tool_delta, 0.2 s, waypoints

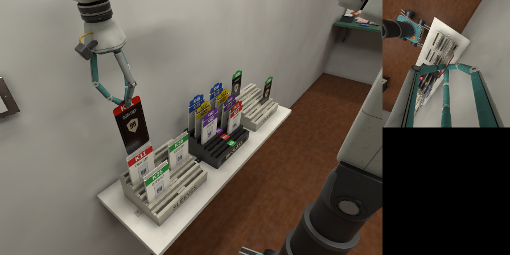R -167 305 508, 8 99 8, -76 1 64, 0, tips 0 -6 199, 4 3 199, -6 3 198. Base. Camera 698, 0 60 80, 100 0 0

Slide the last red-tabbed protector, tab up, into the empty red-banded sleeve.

R502504512502499498508t501515494i488487493m510490495 B500501500
